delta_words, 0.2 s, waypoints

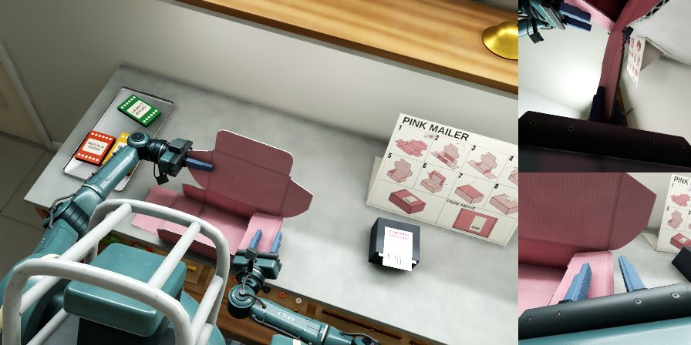R 104 1089 512, 34 22 91, 90 -37 -24, 46. L -60 1022 680, 94 -6 -32, 33 29 90, 3. Base. Camera 1186, 6 84 55, 100 -7 0

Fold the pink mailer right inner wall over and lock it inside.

R right 7 down 7 near 3 tipnear 5 cw 3 tipleft 13 open 1 L right 2 down 7 near 3 tipleft 1 close 2 B500500500
